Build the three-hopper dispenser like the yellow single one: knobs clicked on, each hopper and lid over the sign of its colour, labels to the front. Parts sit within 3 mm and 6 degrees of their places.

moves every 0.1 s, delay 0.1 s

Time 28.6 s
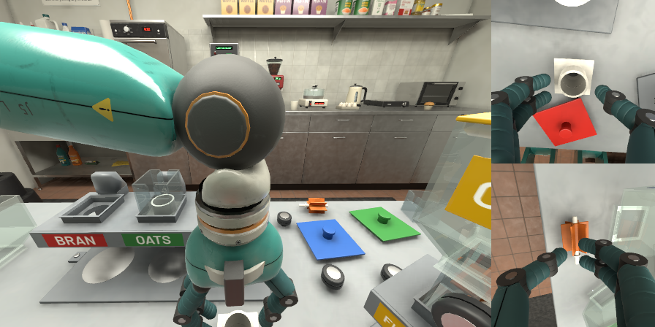C522 R629566255474596500404474497013t500485645i512514647m488515647e636452207 L496564279500600500600500505049t500533645i512467646m488467647e422492281 E500523

L500509500t500489500i500512500m500512500
L500504500t500489500i500512500m500512500
Lt500498499i500501499m500502499
Lt500491496i500503498m500506497
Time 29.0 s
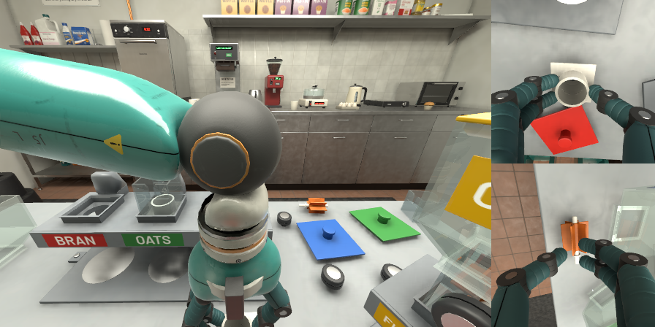C522 R629566255474596500404474496013t500485645i512514647m488515647e636452207 L496568279500600500600500505033t500526646i512477647m488475647e423494281 E500523

L500500499t500485494i500507497m500510496
L500496500t500485495i500509498m500512497
L500490500t500485495i500510497m500514496
L500481500
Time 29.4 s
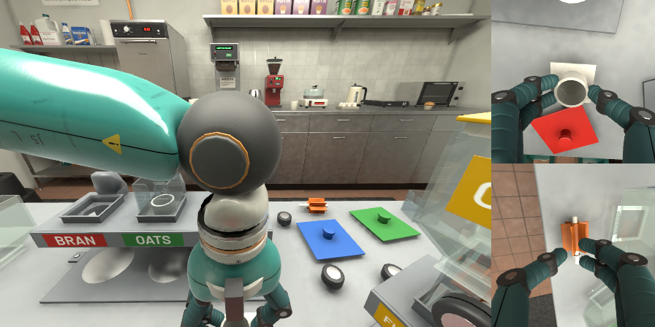C522 R629566255474596500404474497013t500485645i512514647m488515647e636452207 L496568279500600500600500505032t500524644i512476646m488475646e423494281 E500523

L500473501
L499466508
L498461515500501500500
L497458522
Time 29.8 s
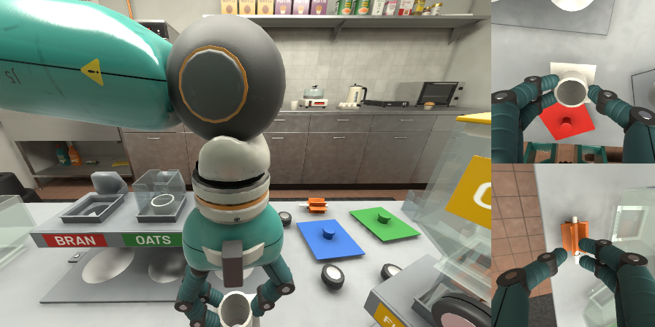C522 R629566255474596500404474496013t500485645i512514647m488515647e636452207 L496557280500600500600500505032t500524645i512477646m488475646e422488282 E500523

L496457527499501501500
L496457531
L496461535500501500500
L497470539
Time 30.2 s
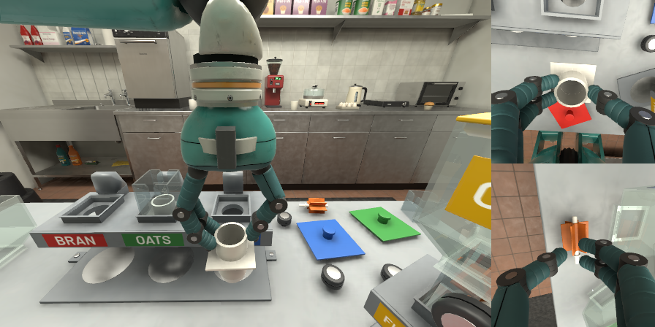C522 R629566255474596500404474497013t500485645i512514647m488515647e636452207 L494538292500600499600500503032t500524645i512477646m488475646e420476283 E500523

L497480542500501500500
L497492539
L498502534501501500500
L498507527501501500500
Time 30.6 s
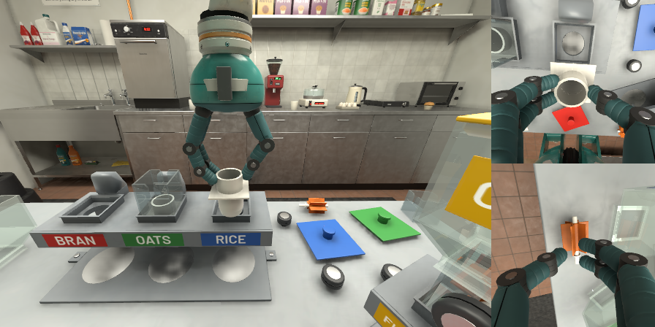C522 R629566255474596500404474497013t500485645i512514647m488515647e636452207 L493529309500600499600500502032t500524645i512477646m488475646e423471284 E500523

L498506519
L499504510
hold
hold
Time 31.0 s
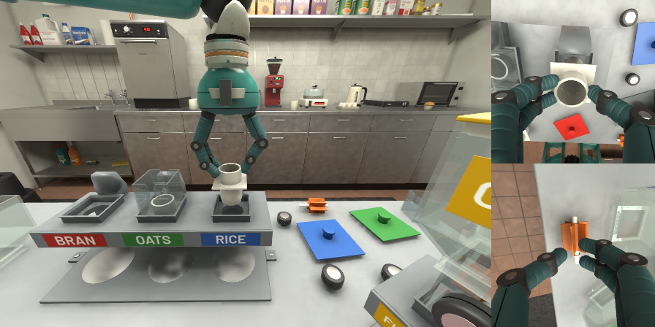C522 R629566255474596500404474497013t500485645i512514647m488515647e636452207 L492531318500600499600500501032t500524645i512477646m488475646e426472285 E500523

hold
R500508499 L501510500499499501500
R500515498500499500500 L502521501498498501500
R498517498 L502526501498499501500
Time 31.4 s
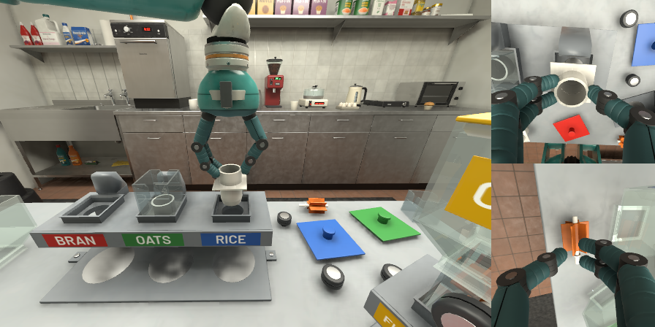C522 R629567255474596500404474497013t500485645i512514647m488515647e637453207 L492533318500600499600500501032t500524645i512477646m488475646e426473285 E500523

R497515500t500504500i500495500m500496500 L501524500
R497511500t500505500i500494500m500495500 L500521500
R497508499t500505500i500494500m500495500 L500518500
R499504500t500505500i500494500m500495500 L500512500
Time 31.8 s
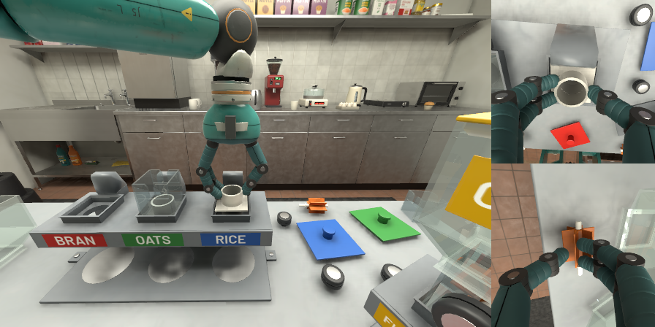C522 R628573254473596500404473496007t500487645i512511647m488512647e637457210 L493543318499600497600502502032t500524645i512477646m488475646e428478285 E500523

Rt500505500i500495500m500495500 L500508500
Rt500501500i500498499m500499500 L500504500
Rt500506497i500494497m500495498
Rt500512493i500489494m500491495
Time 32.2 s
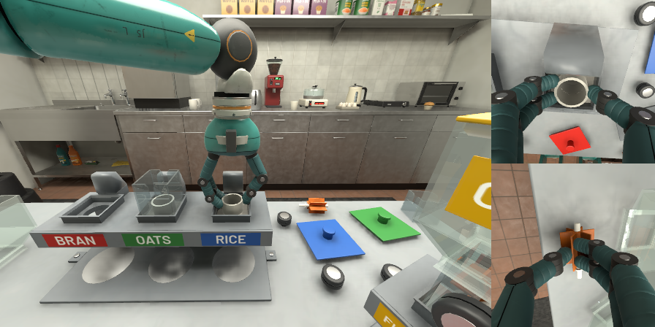C522 R628574254474596500404474496001t500490646i512508648m488508647e638457210 L493547318499600497600501502032t500524645i512477646m488475646e428480284 E500523

Rt500516492i500487494m500488494
Rt500514492
Rt500514493
Lt500489497i500507498m500511497
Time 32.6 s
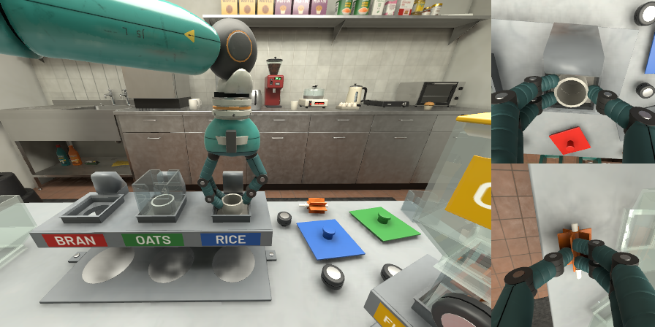C522 R628574255474596500404474496000t500492645i512507646m488507646e638457210 L493547318499600498600501502032t500524645i512477646m488475646e428480284 E500523

R500496500 Lt500496499i500502499m500504499
R500490500 L500499500t500501500i500499500m500499500
R500481500 L500498500t500502500i500498500m500498500
R500473502500502500500 L500497500t500503500i500497500m500497500
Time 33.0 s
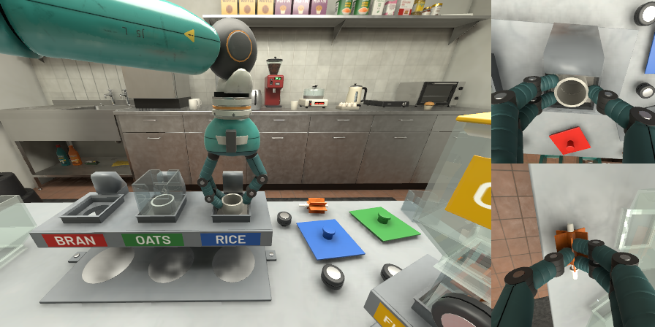C522 R628572254474596500404474496000t500493644i512507646m488507646e637456209 L493547318499600498600501502034t500525645i512475646m488474646e428480284 E500523

R498465510499509499500 L500493500
R494459520499516499500 L500487500t500502500i500498500m500498500
R489456529500520498500 L500480500t500502500i500498500
R484457535500521498500 L498476497t500505500i500495500m500497500
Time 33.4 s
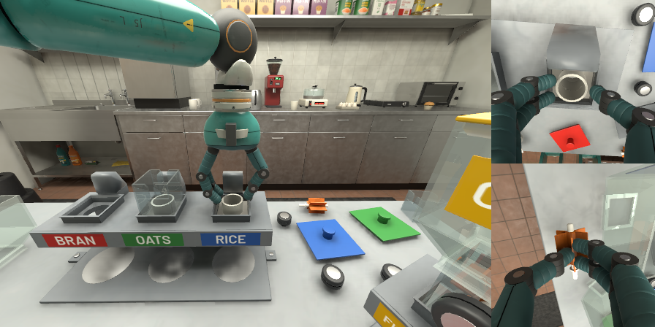C522 R627558259475597502404475508000t500493644i512507646m488507646e635448204 L493544318499600498600501502039t500528645i512473646m488471646e428479285 E500523

R477461537499521499500 L489479483500502500500t500507500i500493500m500495500
R470465536499522499500 L478486468500504500500m500495500
R463469535499522498500 L469491461500504499500i500496501
R459472535500522498500 L461495461500504499500t500502501
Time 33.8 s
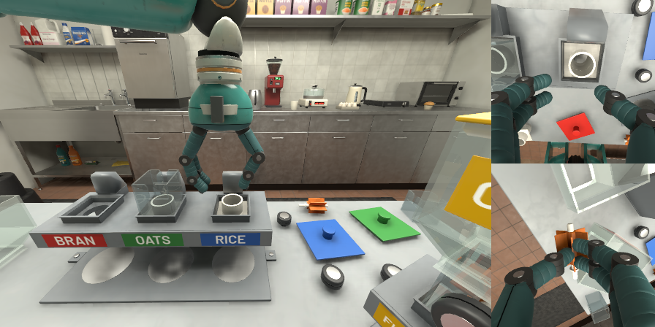C522 R617540274479597509411477539000t500493644i512507646m488507646e634445204 L488535311499600498600501499051t500534645i512467646m488467646e420474283 E500523

R457475534500522499500 L454501467500505500500
R455478532499522499500e501516533 L450506474499505500500
R452482531499522499500 L447510480499504500500e452496471
R451483531499522499500 L446511483500504500500
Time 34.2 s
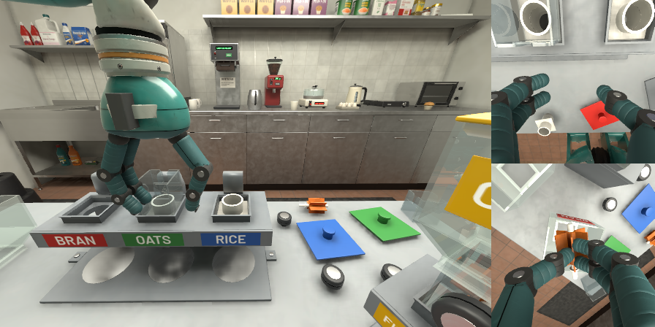C522 R598529289485598513427480565000t500493644i512507646m488507646e635451215 L469535297500600499600500492054t500536646i512465647m488465646e398473275 E500523

R450485529499523499500 L446511485500504500500
R449487528499523500500 L446512485500504500500
R447489527499523500500 L446512487500504500500
R446491526498524500500 L448512488500504500500
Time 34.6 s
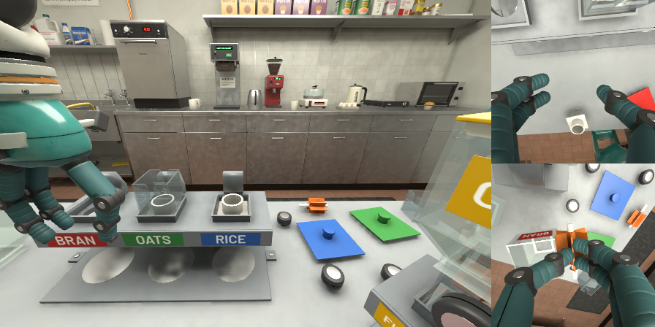C522 R576522302491598515452482586000t500493644i512507646m488507646e631459237 L445540289500600499599500486054t500536646i512465647m488465646e378471258 E500523

R445493524498525500500e463507555 L455511490500504500500
R444495521498526499500e458503551 L462508493500503500500
R442496517498527500500e453502547 L470506495500502500500
R441497513498528500500 L478504496500502500500
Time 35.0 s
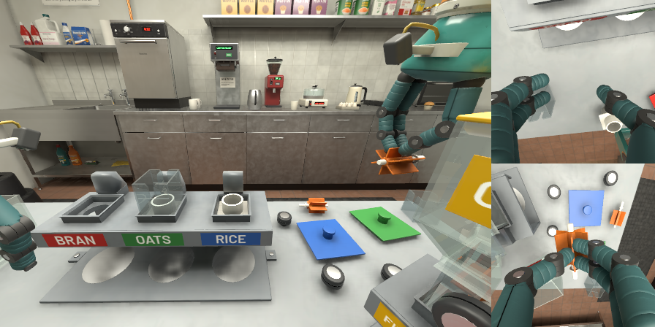C522 R552518312498599514487486598000t500493644i512507646m488507646e615463261 L425544285501600500598499481054t500536646i512465647m488465646e367467242 E500523

R441499509498530500500 L489503498
R440499506498531501500
R440499504498531501500i500487494m500488494 L500500500
R440499503498532501500e443498520
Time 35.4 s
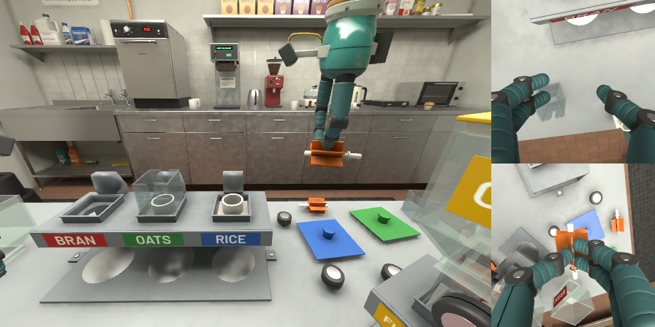C522 R526517316503599510530490595000t500493644i512507646m488507646e592464277 L419546284501600500598499479054t500536646i512465647m488465646e365465237 E500523

R440499502498532502500e443497515
R440500501499532502500
R440502501499532502500
R440502501499532503500
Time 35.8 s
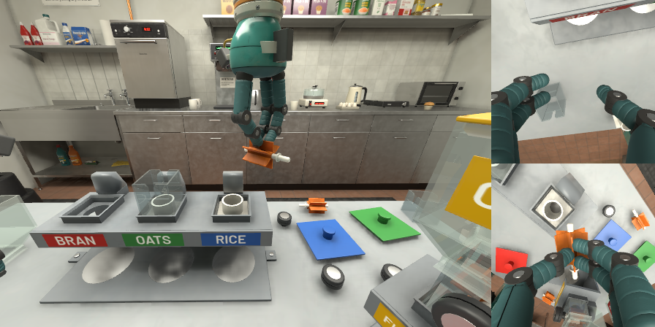C522 R500517317504600504571494570000t500493644i512506646m488507646e566463285 L419546284500600500598499479054t500536646i512465647m488465646e365465237 E500523

R441503501499531503500
R444505501499530502500
R450505501500527502500
R458505500501522502500
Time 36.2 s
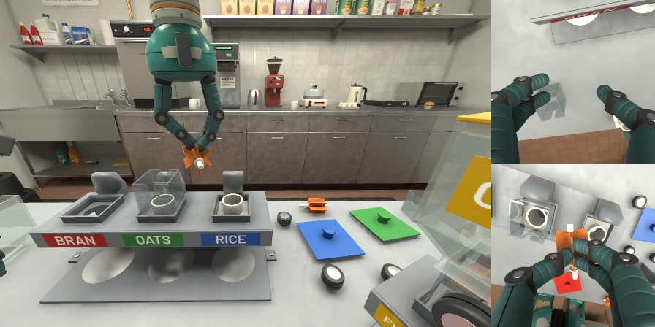C522 R474519317502600500595498530000t500493644i512506646m488507646e539465283 L419546284500600500598500479054t500536646i512465647m488465646e365465237 E500523

R468504501501517502500
R477503501500512502500
R488502501500506501500
hold
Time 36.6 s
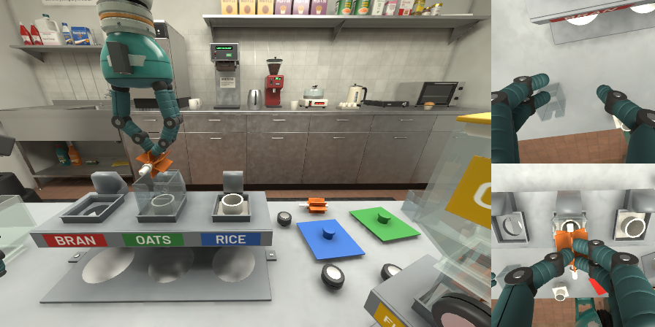C522 R459521317499600499600501503000t500493644i512506646m488507646e522466277 L419546284500600500598499479054t500536646i512465647m488465646e365465237 E500523

R501500500501500500500
hold
hold
R501506501499502500500
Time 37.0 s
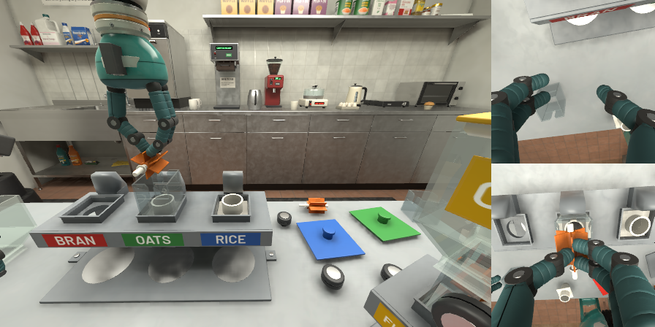C522 R458521317499600500600501501000t500493644i512506646m488507646e522466277 L419546284501600500598499479054t500536646i512465647m488465646e365465237 E500523

R503512502499503500500
R503516501
R501516501e501505501
R500517500
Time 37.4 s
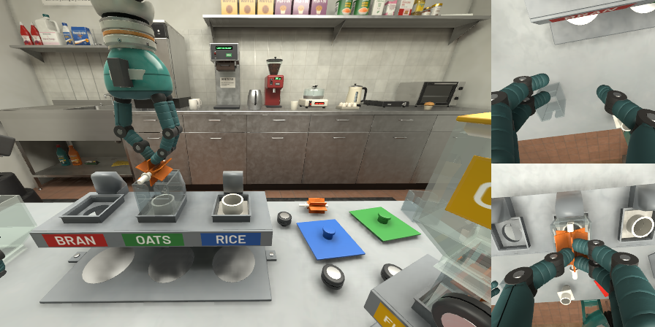C522 R459525318499600499600501498000t500493644i512506646m488507646e522469277 L419546284501600500598499479054t500536646i512465647m488465646e365465237 E500523

R500516500
R500514500
R500509500
R500506500
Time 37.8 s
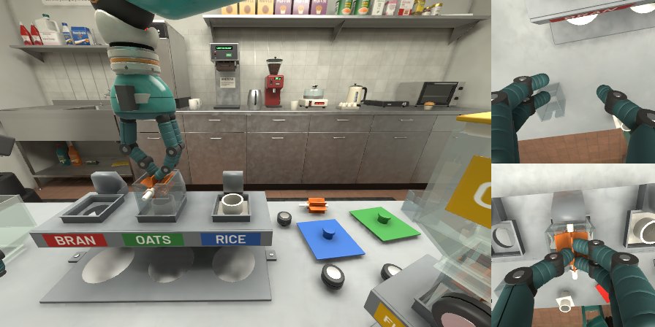C522 R459532318499600499600501499000t500493644i512506646m488507646e522472277 L419546284501600500598499479054t500536646i512465647m488465646e365465237 E500523

hold
R500501500
hold
hold
R500501500t500506497i500493497m500494497 L511506496
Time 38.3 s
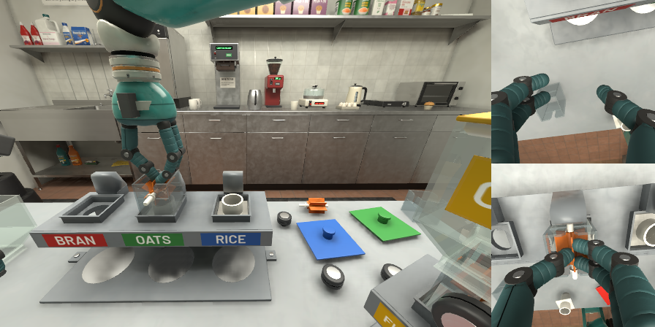C522 R459534318499600499600501499000t500493644i512506646m488507646e522473277 L419546284501600500598499479054t500536646i512465647m488465646e365465237 E500523

Rt500499500i500499500m500499500 L524512491
R500500500t500499500i500502500m500501500 L535517486
R500497500t500498500i500503500m500503500 L540519484e514520527
R500493500t500498500i500503500 L539519484e516520527
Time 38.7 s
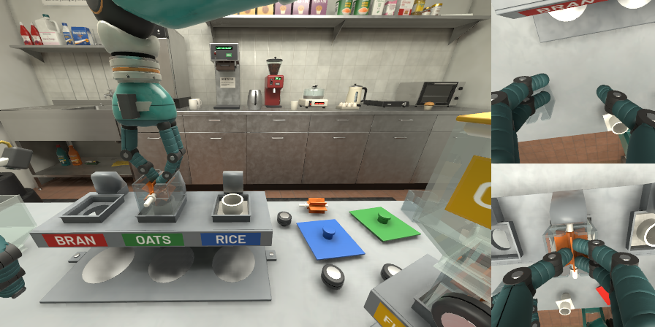C522 R459534318499600499600501499000t500491645i512507647m488508647e522473277 L428550280500600500598499479054t500536646i512465647m488465646e367470243 E500523

R500487500 L535516486
R500479500i500503500m500501500 L527513489
R504477500499499500500t500496500i500505500m500504500 L519511492
R521485501500495500500t500487500i500513499m500512500 L511505496
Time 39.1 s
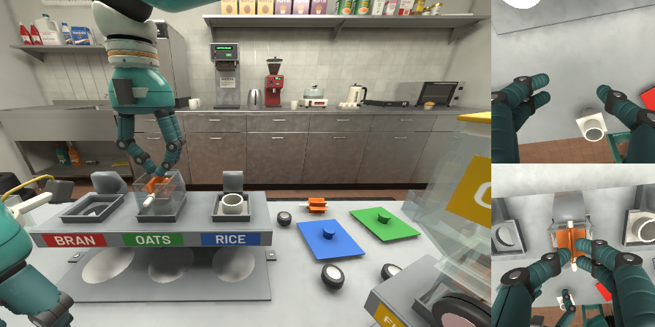C522 R459529318499600499600501498005t500489645i512511647m488511646e522470278 L443557274500600500598500479054t500536646i512465647m488465646e374479253 E500523

R540498500500491500500t500480501i500520500m500520500
R554505501500490500500t500475500i500525500m500525500e563502518
R558506500500490500500t500477500i500523500m500524500e564501512
R559506499500490500500e562502506
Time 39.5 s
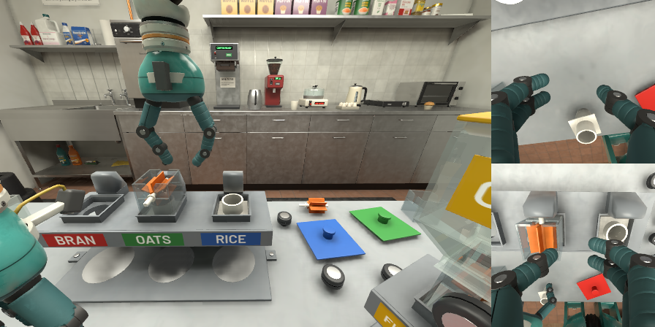C522 R474525318499600500600501509043t500469646i512529647m488529647e541469284 L446559273500600500598500479054t500536646i512465647m488465646e376481255 E500523

R559506500499490500500t500492500i500508500e559503501
R559505500499491500500
R559505500499491499500
R559505500500492499500
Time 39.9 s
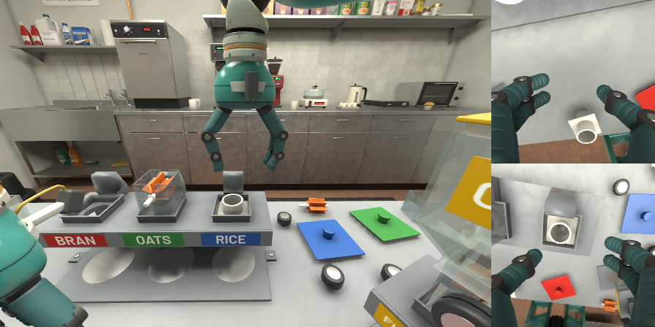C522 R500528318499600500597501524073t500454645i512544647m488544646e568470285 L446559273501600500598499479054t500536646i512465647m488465646e376481255 E500523

R558506500500492500500
R558506500500492500500
R558505500500492500500e544498481
R559506500499491500500e541496478
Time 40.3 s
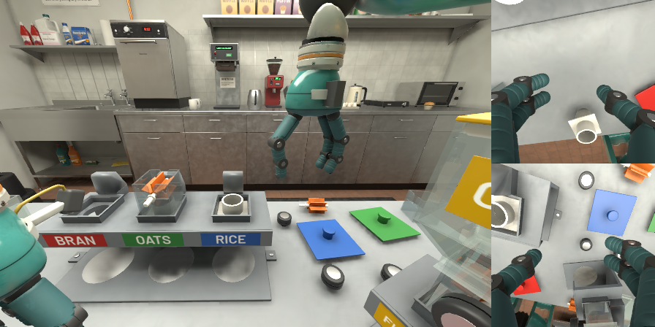C522 R526530319499600500593501536073t500454645i512544647m488545646e590471278 L446559273501600500598499479054t500536646i512465647m488465646e376481255 E500523

R559506500499491500500
R558505500500492499500
R558507500500492499500
R558506501500492500500
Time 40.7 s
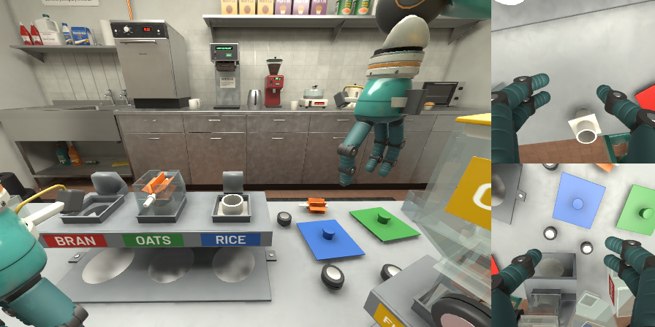C522 R552533319499600500588501548073t500454645i512544647m488545646e608471268 L446559273501600500598499479054t500536646i512465647m488465646e376481255 E500523

R559506500500492500500
R559507500500492500500
R558507500500491500500e520495477
R558507500500491500500e517495479
